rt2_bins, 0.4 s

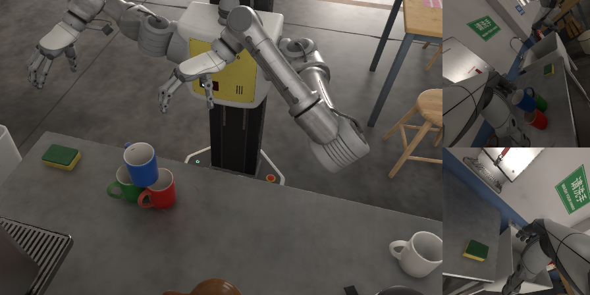R 363 -422 242, 16 -27 -95, 92 -30 24, 104, tips 9 -11 133, 25 113 134, 7 113 136, -11 113 132. L 402 -15 274, 27 -10 -96, -54 81 -24, 104, tips 9 10 133, 25 -112 135, 6 -113 136, -11 -113 131. Camera 1032 257 893, -63 -18 -76, -28 96 0

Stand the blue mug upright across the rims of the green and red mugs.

1 128 128 128 128 128 128 0 128 128 128 128 128 128 128 128 128 128 128 128 128 128 128 128 128 128 0 128 128 128 128 128 128 128 128 128 128 128 128
